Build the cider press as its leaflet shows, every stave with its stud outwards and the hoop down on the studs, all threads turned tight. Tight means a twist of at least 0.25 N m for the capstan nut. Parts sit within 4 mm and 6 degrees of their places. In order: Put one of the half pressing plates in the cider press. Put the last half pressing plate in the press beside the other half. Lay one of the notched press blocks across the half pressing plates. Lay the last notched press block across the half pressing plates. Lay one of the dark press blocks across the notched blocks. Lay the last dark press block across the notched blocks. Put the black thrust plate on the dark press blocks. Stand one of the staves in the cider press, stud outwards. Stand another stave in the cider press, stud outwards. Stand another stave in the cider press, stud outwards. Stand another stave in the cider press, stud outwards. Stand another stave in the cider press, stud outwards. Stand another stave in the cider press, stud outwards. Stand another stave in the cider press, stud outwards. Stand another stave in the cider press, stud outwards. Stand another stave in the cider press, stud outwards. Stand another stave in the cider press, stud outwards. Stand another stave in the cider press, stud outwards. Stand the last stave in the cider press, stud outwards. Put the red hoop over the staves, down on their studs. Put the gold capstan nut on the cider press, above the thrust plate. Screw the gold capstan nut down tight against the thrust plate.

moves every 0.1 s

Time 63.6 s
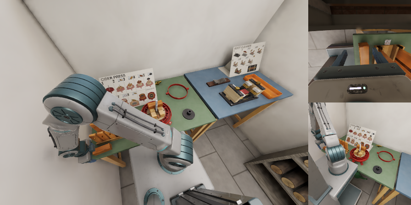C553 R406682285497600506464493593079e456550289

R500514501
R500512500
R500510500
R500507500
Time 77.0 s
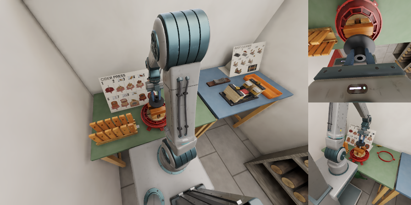C553 R504638357508595469596500527031e512526308

R500519500
R500520500
R500519500e490506512
R500517500e491506511
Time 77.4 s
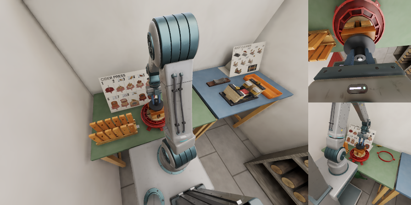C553 R504646357508595469596500527031e509529314

R500513500
R500507500
hold
hold
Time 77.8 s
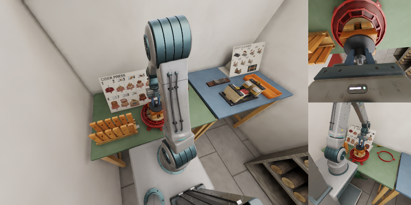C553 R504651357509595469596500527031e507530316

R500498501
hold
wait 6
R500498500500500500514
R500500500
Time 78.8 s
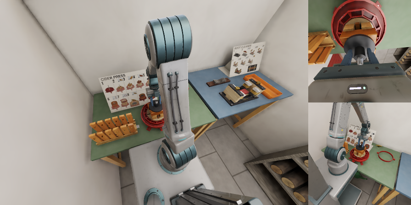C553 R504650358508595469596500527045e507530316

hold
hold
hold
R500498500
R500488500
